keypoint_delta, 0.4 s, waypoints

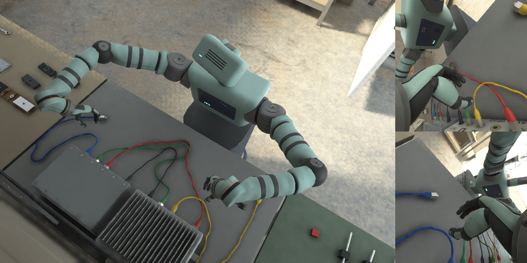R -354 1034 667, 15 97 -20, 85 -2 53, 34, tips 13 16 104, 20 63 106, 6 62 106. L 120 989 360, -37 91 -19, -6 -23 -97, 34, tips 13 -16 104, 20 -62 105, 5 -63 105. Base. Camera 1141, 7 85 53, 100 -9 0

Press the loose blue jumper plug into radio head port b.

R487505535539498498505499542t500500500i500500500m500501500 L619500432478502530476486541t500500500i500500500m500500500 B500500500
